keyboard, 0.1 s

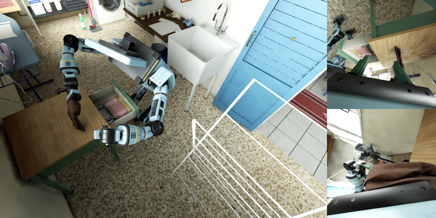R -483 889 598, 31 19 -93, -59 81 -3, 8. L -282 914 462, -38 79 49, -92 -26 -29, 69. Base. Camera 1806, 8 81 59, 100 -10 0

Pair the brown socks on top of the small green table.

R> f1 k1 q1 j4 x5
